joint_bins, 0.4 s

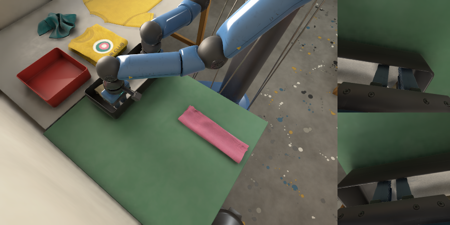R joints -30 6 99 -4 -105 91, 428 -33 828, 3 -6 -100, 88 47 0, 15. L joints -15 30 64 3 -91 -46, 603 59 828, 4 -6 -100, 88 47 0, 23. Torso joints 696. Base. Camera 600 497 1503, -21 -42 -88, -91 42 1

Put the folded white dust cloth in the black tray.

128 127 126 128 131 128 25 128 129 124 128 131 128 39 128 128 128 128
